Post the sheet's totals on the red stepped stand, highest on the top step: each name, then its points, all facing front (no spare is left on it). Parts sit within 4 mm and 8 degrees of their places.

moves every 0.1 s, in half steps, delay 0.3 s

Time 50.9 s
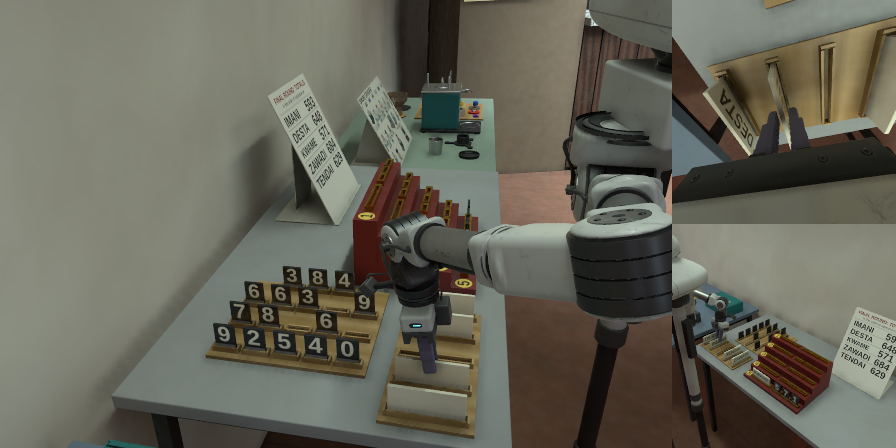C525 R532654436517598495526500597015e562566363

hold
R500500500500500500485
hold
hold
hold
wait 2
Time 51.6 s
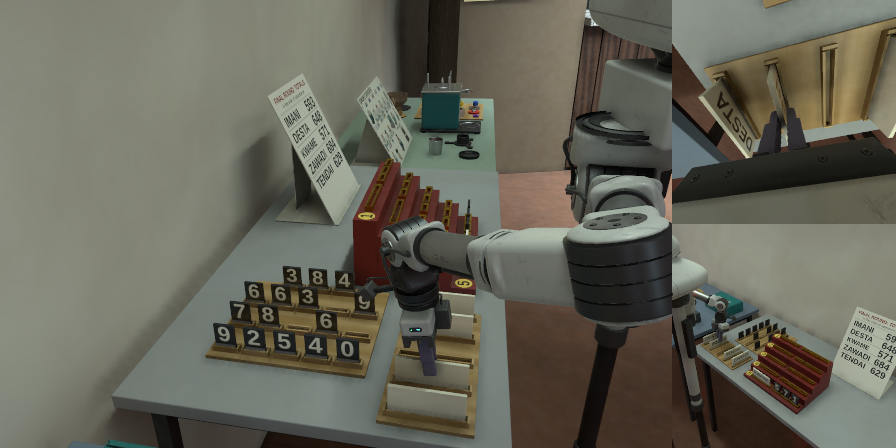C525 R532654436517598495526500597006e562566363

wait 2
R500476500
R501452502500502500500e513480499
R501428518500510500500
R503422537500518500500
R502424561499528498500
R507438577499536498500
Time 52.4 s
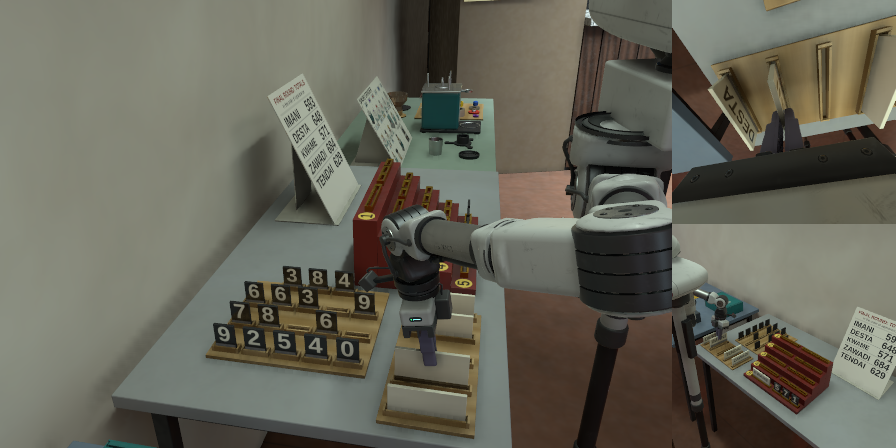C525 R532646437516599495528500596005e563562363

R510454586502540499500
R513466587502540499500
R514474589500540500500
R515480588500540500500
R516484590500540500500
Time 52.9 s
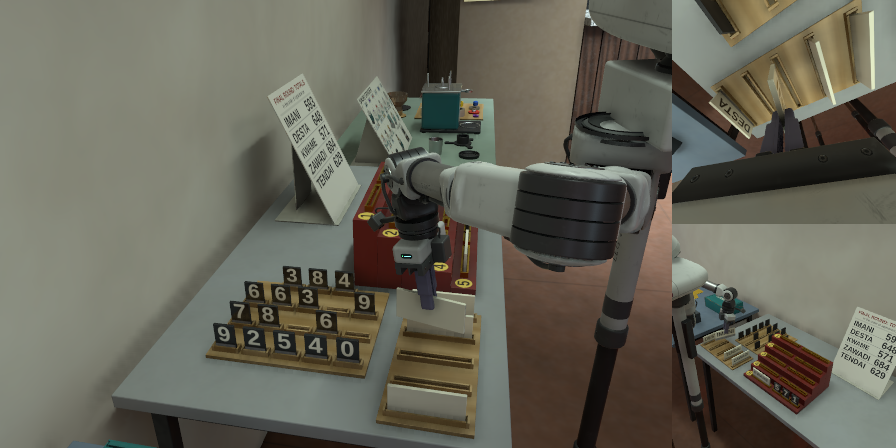C525 R534631458514598490558500581005e547555375

R518488589502540499500
R519490590500540500500
R521490589500540500500
R522488591500540500500
R523488590502540499500e451506604
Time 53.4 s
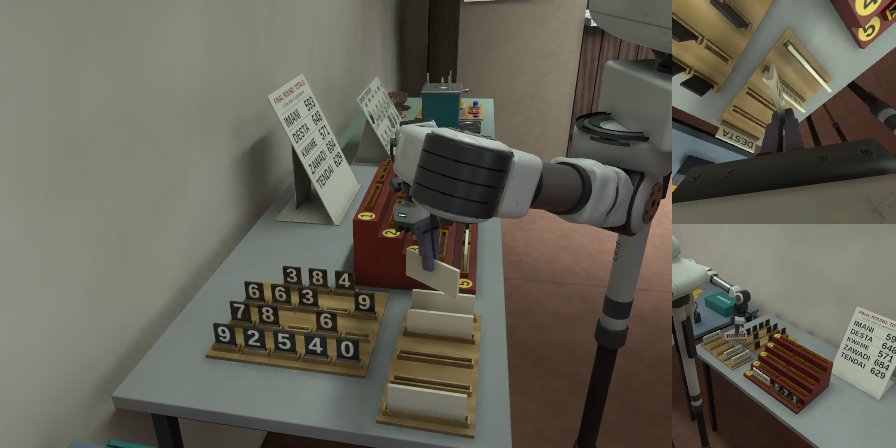C525 R538628478510598486581500559005e527553397

R524488592502540499500
R525486594502540499500
R526486595500540500500
R526486595500540500500
R526490595500540500500
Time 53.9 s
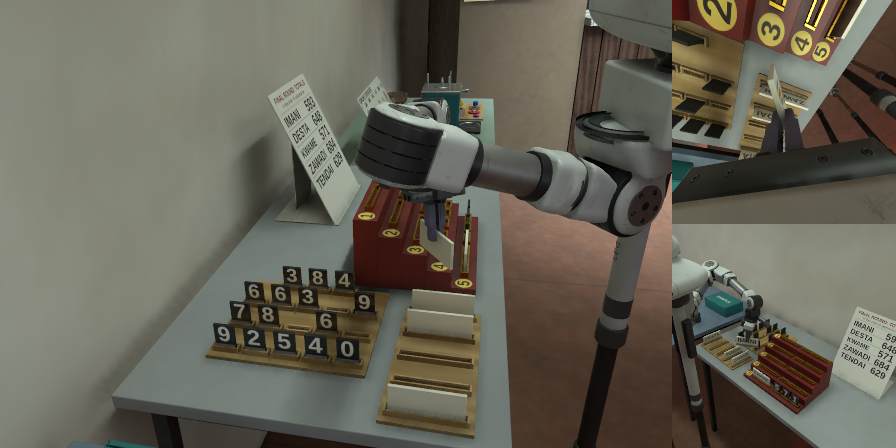C525 R545624504505598483597500524005e515553425

R527496597503540501500
R527512597503540501500
R525530594500538500500
R522548575500532500500
R515558551502522499500
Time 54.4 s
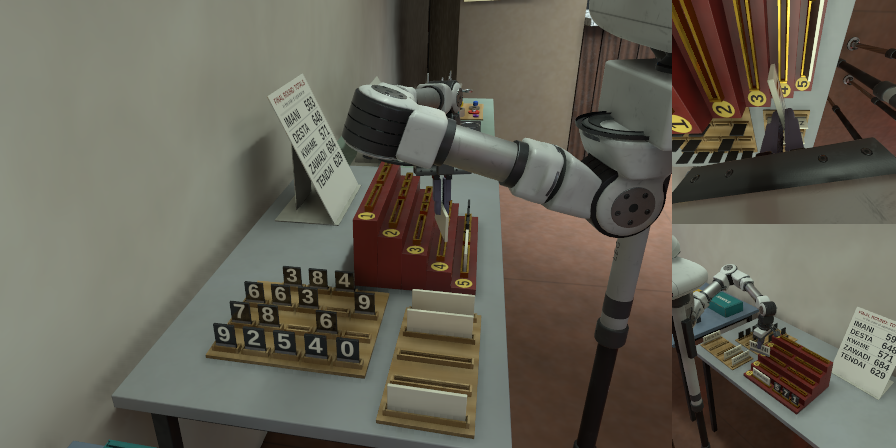C525 R551623525499598483600500493005e513554454

R507552524
R500540509
R498524501
R500514500
hold
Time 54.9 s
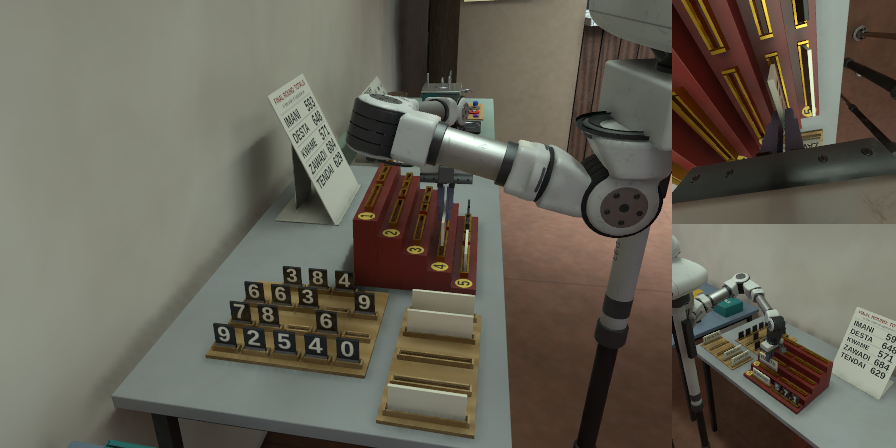C525 R555635537496599483597500477005e514561468

R500502500
hold
hold
R500508500500502500500
R501516502
R501522502
